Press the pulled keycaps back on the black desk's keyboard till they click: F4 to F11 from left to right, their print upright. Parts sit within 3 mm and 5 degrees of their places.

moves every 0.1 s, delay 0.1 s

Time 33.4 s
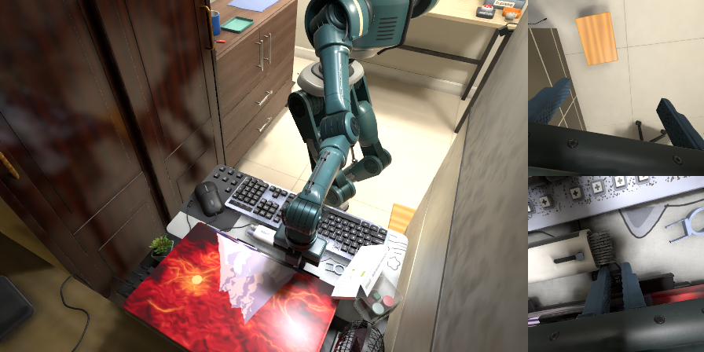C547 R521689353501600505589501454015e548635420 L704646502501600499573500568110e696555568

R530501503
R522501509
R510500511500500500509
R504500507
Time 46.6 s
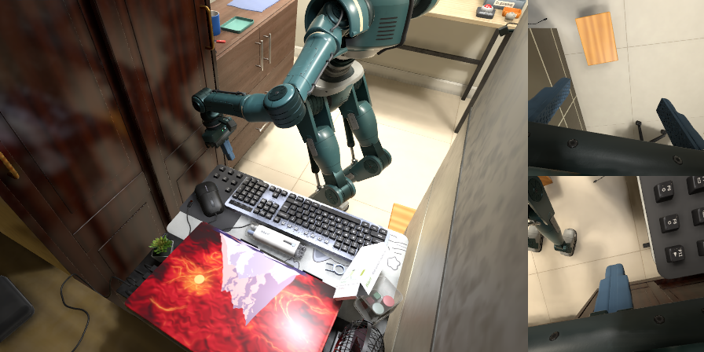C547 R471692453530594484455500411000e512616419 L704646502500600499573500568110e696555568

R500498499500500500523
R500487497
R501477496e504490495
R500479497e502486495
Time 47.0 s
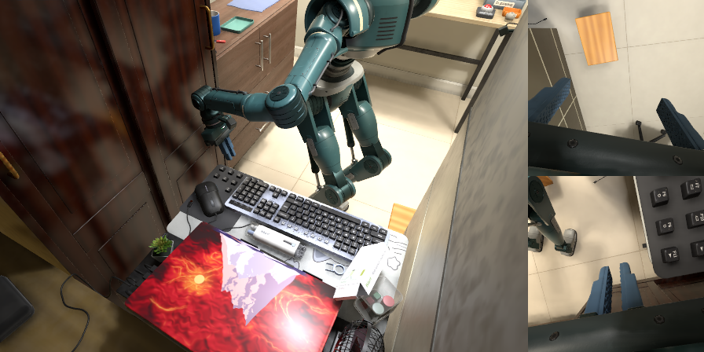C547 R471689452530594484455500411017e513616418 L704646502500600499573500568110e696555568

R499487497e499488497
R497493492e500489497
R495495486e502492497
R492497477
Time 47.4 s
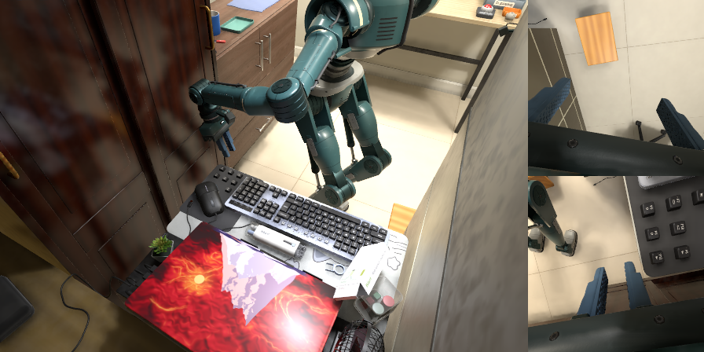C547 R471683449530594484455500411023e513611417 L704646502500600500573500568110e696556568

R490499470
R489501467500499500500
R489502467
R490502471
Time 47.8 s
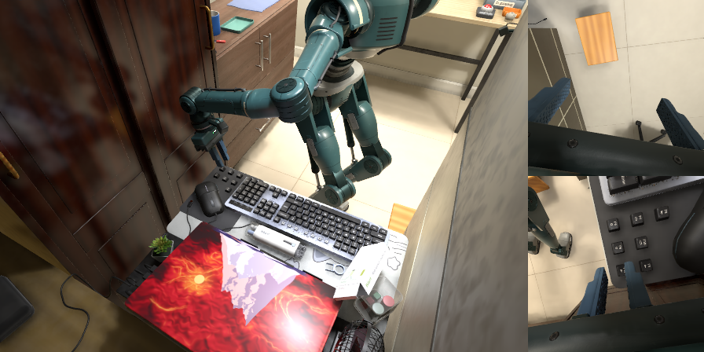C547 R466683436531594485455500410023e515610416 L704646502500600499573500568110e696555568

R492502477500500500500
R496502488
hold
hold
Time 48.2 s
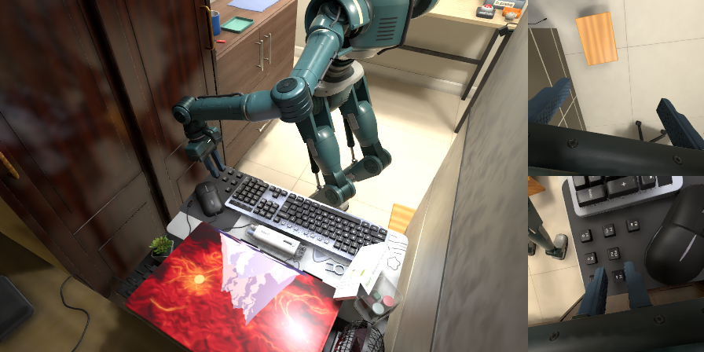C547 R464684428531594485455500410023e516610415 L704646502500600499573500568110e696555568

hold
R500505500
R500509501
R500509501
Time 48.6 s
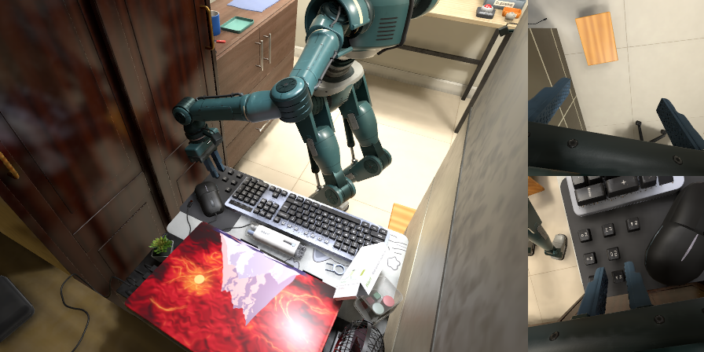C547 R464685428531594485455500411023e515610415 L704646502500600499573500568110e696555568

R500506501
R500503500
hold
hold
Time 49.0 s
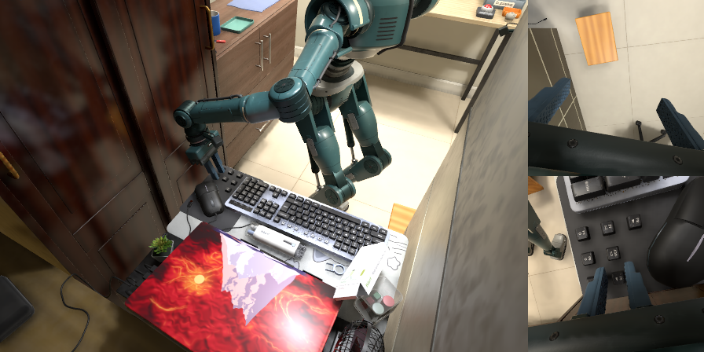C547 R464687428531594485455500411023e515610416 L704646502500600499573500568110e696555568

R500500500500500500489
hold
hold
hold
hold
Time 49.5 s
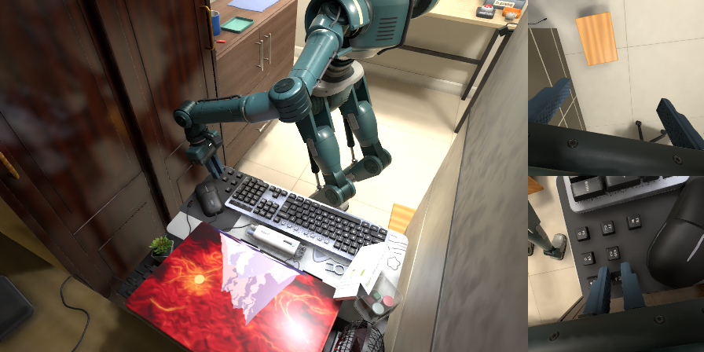C547 R464687428531594485455500411015e515610416 L704646502500600499573500568110e696555568

R500500500500500500497
R500500500500500500497
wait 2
R500493500
R500487500
R502483498
R506482495
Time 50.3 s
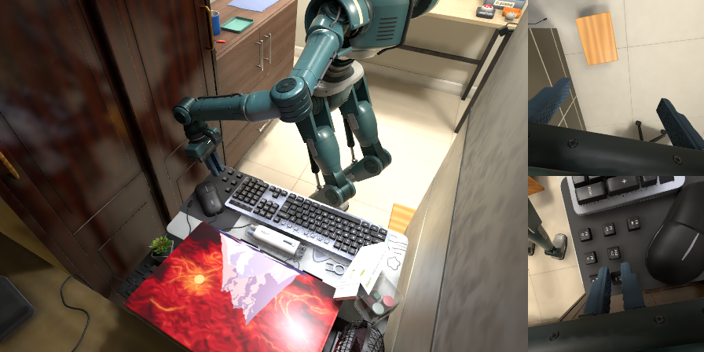C547 R464684428531594485455500411015e515610415 L704646502500600499573500568110e696555568

R512482491
R518485486
R527490478
R535495471
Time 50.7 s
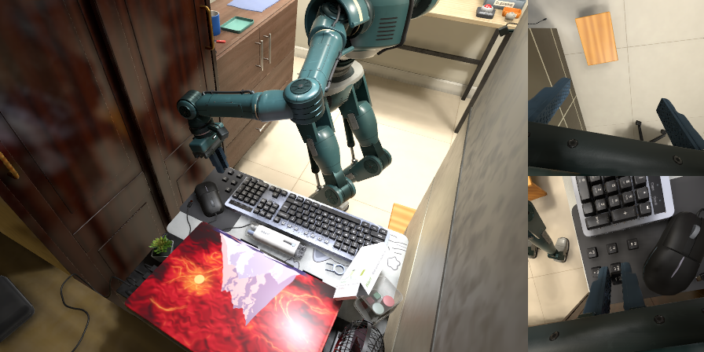C547 R470677424530594485455500411015e523609413 L704646502501600499573500568110e696555568

R538498468
R538499469
R538500469
R538501469
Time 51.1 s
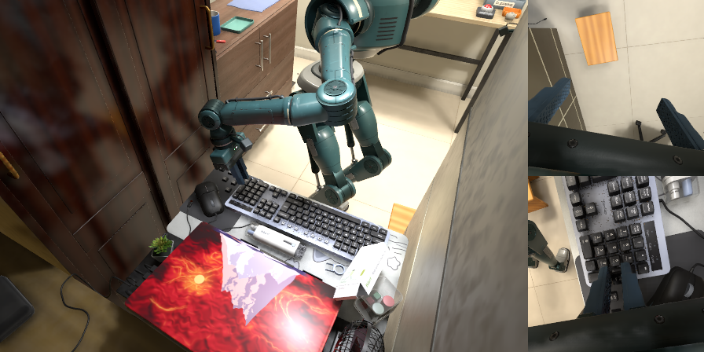C547 R487676410531594485455500411015e540607409 L704646502501600500573500568110e696555568

R538500469
R538500469
R538500469
R537500469
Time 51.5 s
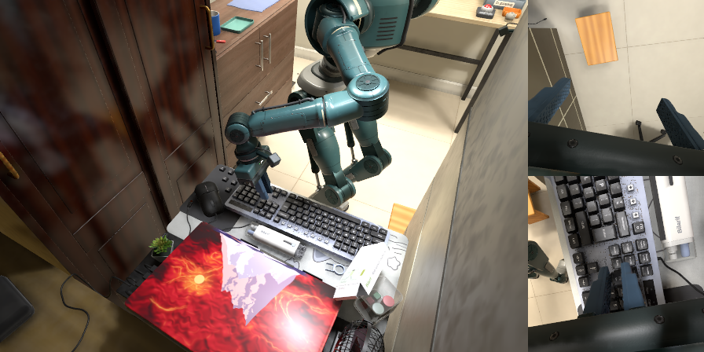C547 R502676399531594485455500411015e557604410 L704646502501600500573500568110e696555568

R538500469
R538500469
R538500469500501500500
R537500469
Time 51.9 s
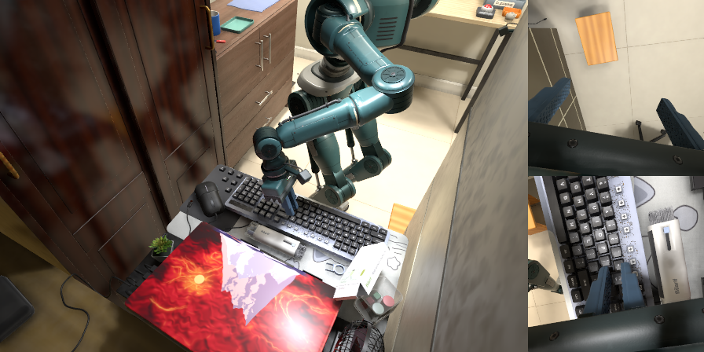C547 R520676384531594485455500411015e570601413 L704646502500600500573500568110e696555568

R538501469
R536502470
R530504476
R522506482
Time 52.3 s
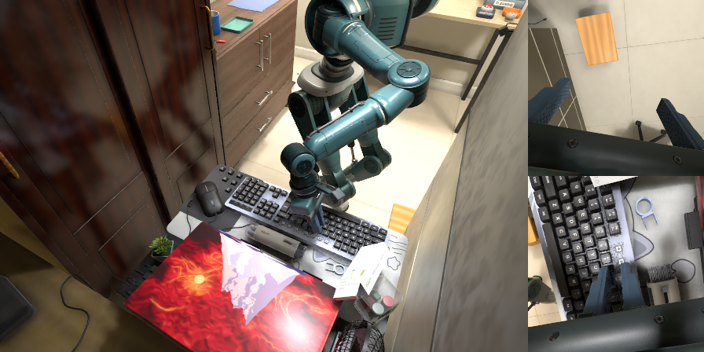C547 R535676372531594485454500411015e579599416 L704646502500600500573500568110e696555568

R513507489
R507506494
R503504497
hold
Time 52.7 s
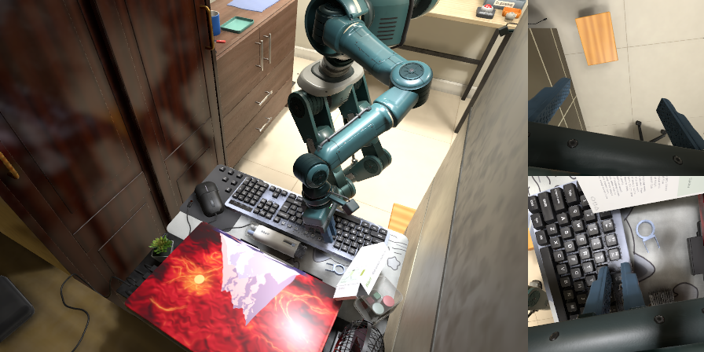C547 R542679367531594485454500411015e581601417 L704646502500600499573500568110e696555568

hold
hold
R499502500
R500505500
R500506500
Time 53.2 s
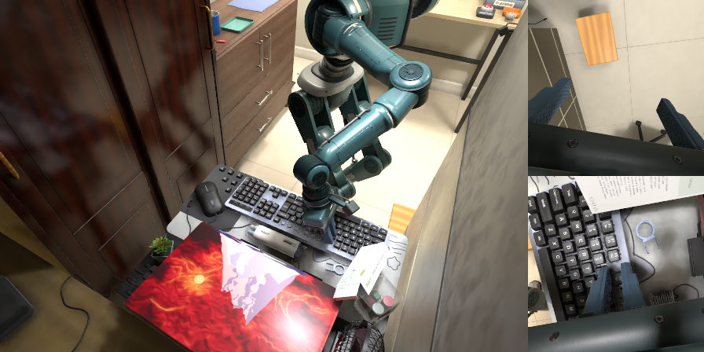C547 R542680366531594484454500411015e581601417 L704646502500600499573500568110e696555568

R500504500
R500502500
R500501500500500501507
hold
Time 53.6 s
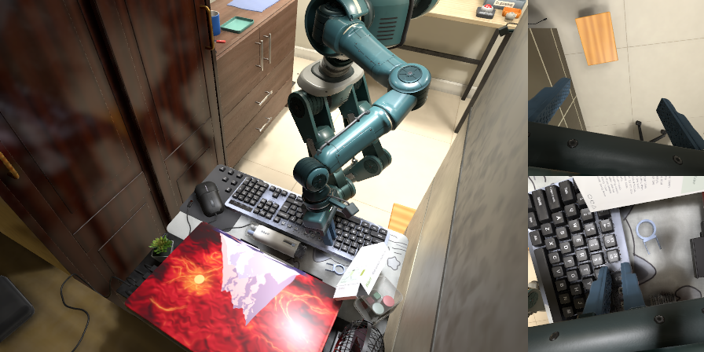C547 R542682366531594484454500411015e581602417 L704646502500600499573500568110e696555568

R500500500500500500500
hold
hold
hold
R500499500
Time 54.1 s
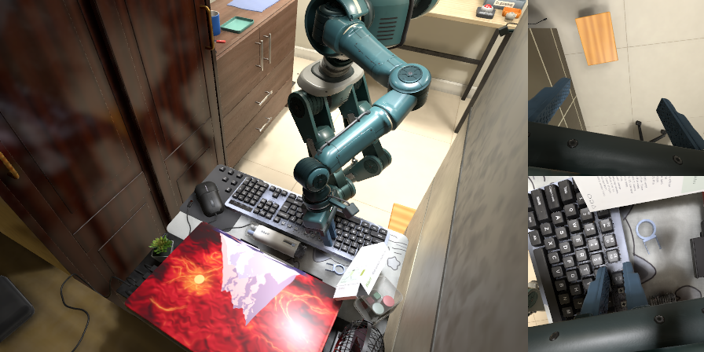C547 R542682366530594484454500411022e581602417 L704646502500600499573500568110e696555568

R500496500
R500494500
R500495500
hold
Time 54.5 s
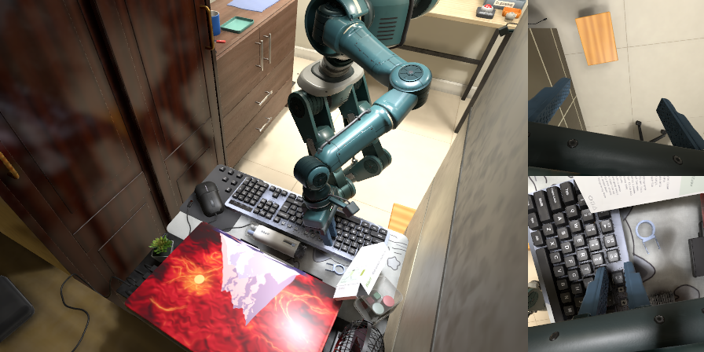C547 R542680366530594484454500411022e581602417 L704646502500600499573500568110e696555568

hold
hold
R500500500500500500479
hold
hold
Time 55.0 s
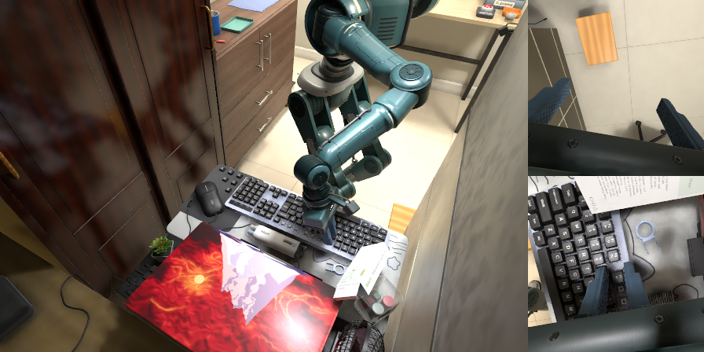C547 R542680366530594484454500411017e581601417 L704646502500600499573500568110e696555568

hold
hold
hold
R500502501
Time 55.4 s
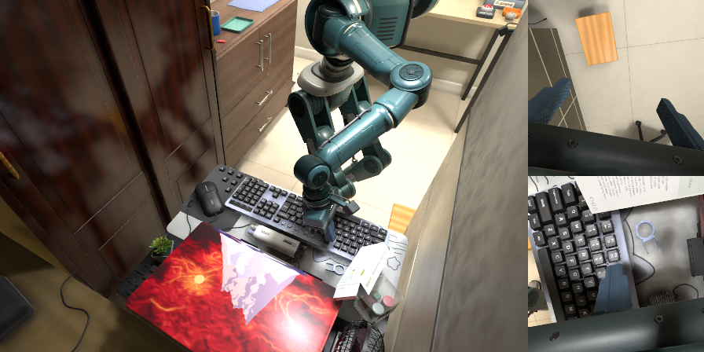C547 R542680366530594484454500411000e581601417 L704646502500600499573500568110e696555568

R499505501
R499508501
R499509500
R500510500
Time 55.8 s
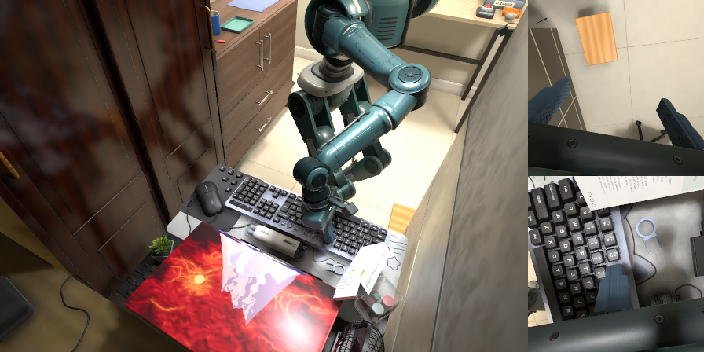C547 R542682367530594484454500411000e581603417 L704646502500600499573500568110e696555568

R500514500
R500516501
hold
hold
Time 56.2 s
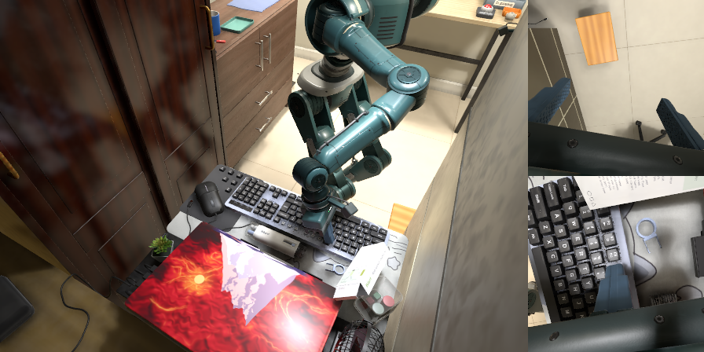C547 R542682367531594483454499411000e581604417 L704646503500600499573500568110e696555568

R500500500
R499488501
R495484506e502488500
R488487513500500500523e498490498
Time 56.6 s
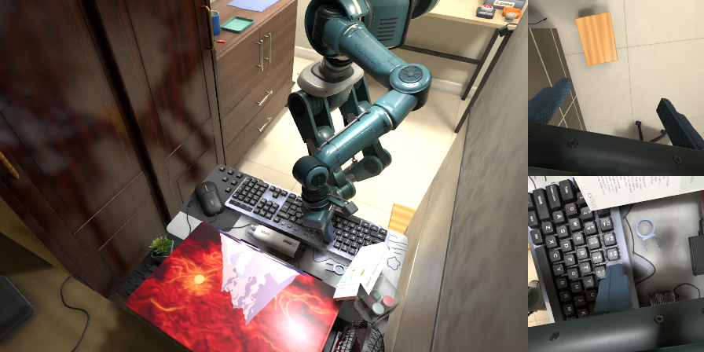C547 R541680367530594484454500411000e581602417 L704646502500600500573500568110e696556568

R476495524e493496496
R467498533
R463498538
R462500539
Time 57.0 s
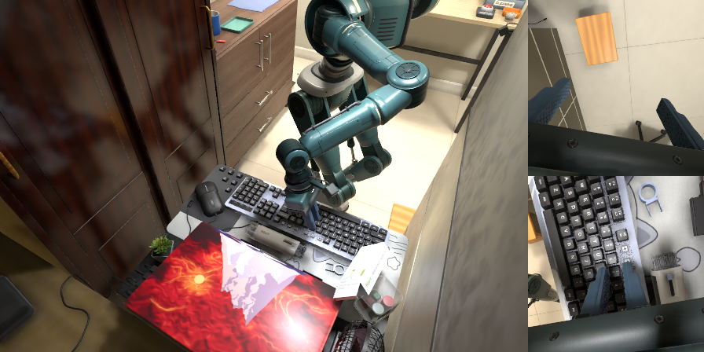C547 R530677378530594484454500411023e579600416 L704646502500600499573500568110e696556568

R462500538
R462500538
R462500538
R462500538500499500500
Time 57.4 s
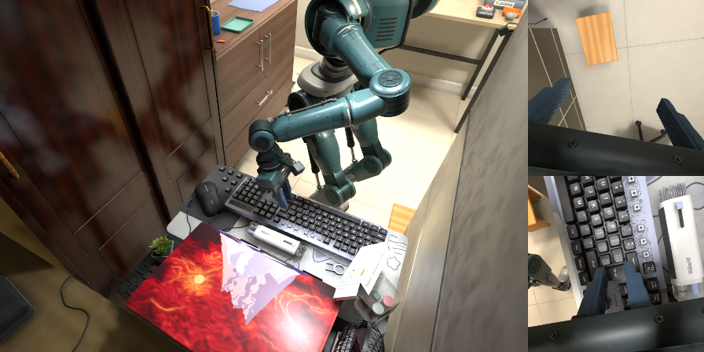C547 R513677395530594484454500411023e569603412 L704646502500600499573500568110e696556568

R461500538
R461500538
R462500538
R462501538
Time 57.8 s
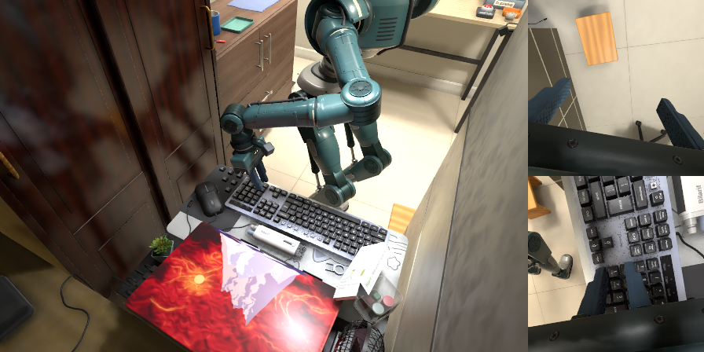C547 R498677409530594484455500411023e554607410 L704646502500600499573500568110e696556568

R462502538
R464504536e453499505
R470508530e459491505
R479512521
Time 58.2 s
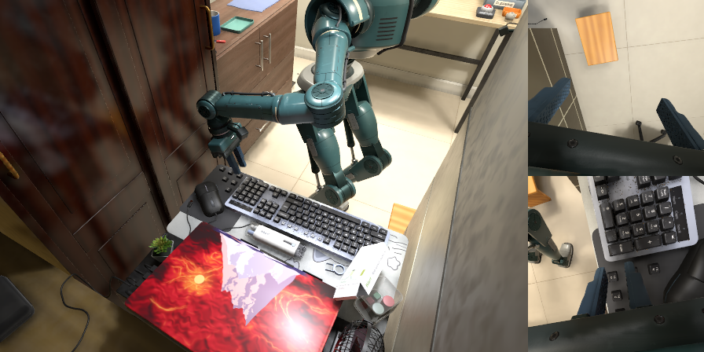C547 R480678427530594484455500411023e534610410 L704646502500600499573500568110e696556568

R488514512
R493512507
R497507503
R499503501
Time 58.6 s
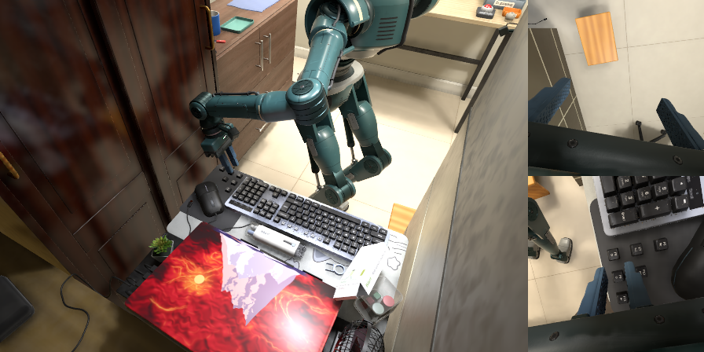C547 R475683432531594485455500411023e524609412 L704646502500600499573500568110e696555568

hold
hold
R501505500
R501510500
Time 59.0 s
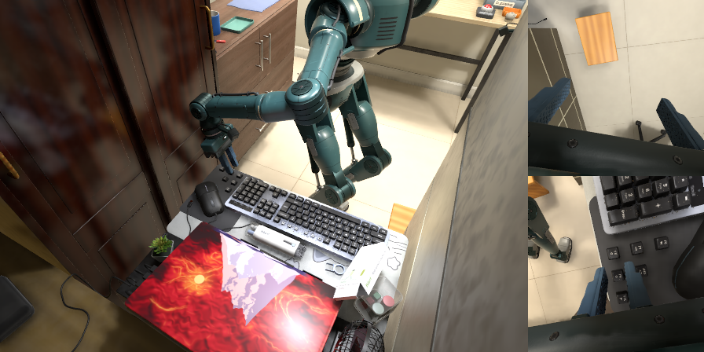C547 R475684432530594485455500411023e524609412 L704646502500600499573500568110e696555568

R501509500
R500506500
R500503500
hold
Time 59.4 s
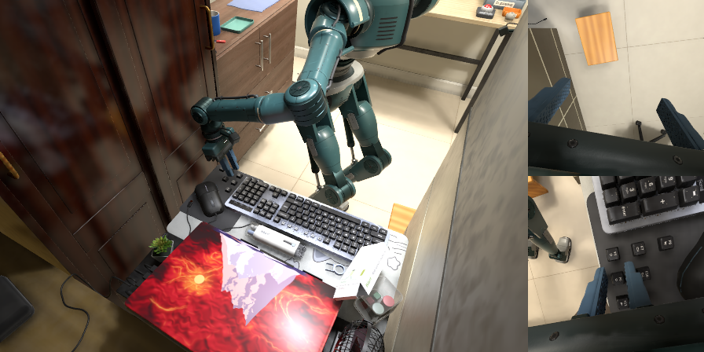C547 R475687432530594485455500411023e523610413 L704646502500600499573500568110e696555568

hold
R500500500500500500489
hold
hold
hold
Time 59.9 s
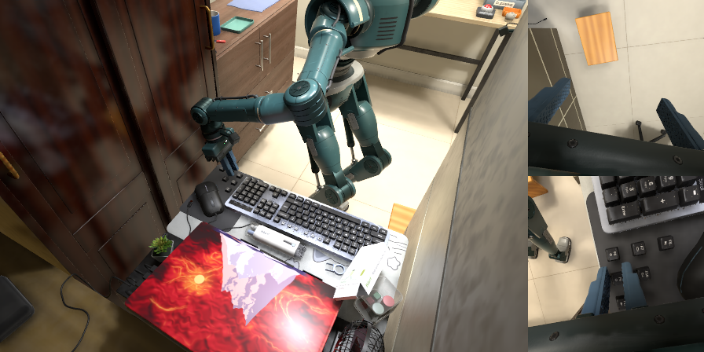C547 R475687432530594485455500411015e523610413 L704646502500600499573500568110e696555568

hold
R500500500500500500497
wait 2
R500494500
R500487500
R502483498
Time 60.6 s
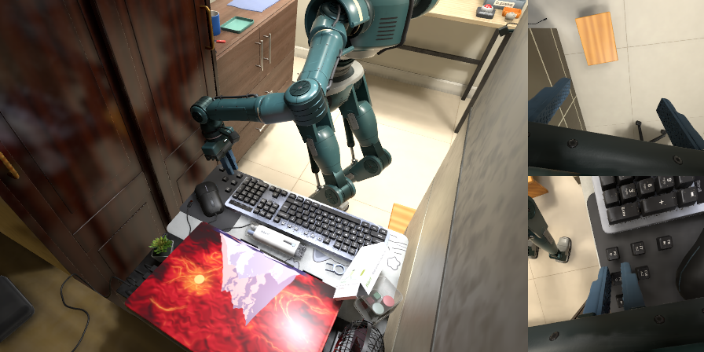C547 R475686432530594485455500411015e524609413 L704646502500600499573500568110e696555568

R505482495
R511482490
R516485483
R524490474
